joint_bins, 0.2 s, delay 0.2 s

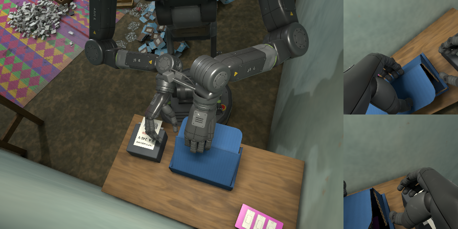R joints 34 20 -64 107 -22 -91 129, 507 -60 146, 64 32 -69, 55 -82 14, 45, tips 15 16 124, 20 77 125, 4 77 125, -12 77 122, -27 79 109. L joints 57 16 -52 91 38 -90 34, 526 40 203, -12 4 -99, -94 30 13, 53, tips 15 -13 124, 21 -81 126, 4 -81 125, -13 -82 121, -28 -83 109. Torso joints 380. Base. Camera 763 60 865, -41 -13 -90, -4 99 -13

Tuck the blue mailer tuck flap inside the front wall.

137 141 127 124 150 154 107 121 128 128 128 128 128 128 128 128 128 128 128 128 128 128 128 128 128 128 128 128 128 128 142 128 129 128 128 128 128 128 128 128 128 128 128 128 128 128 128 128 128 128
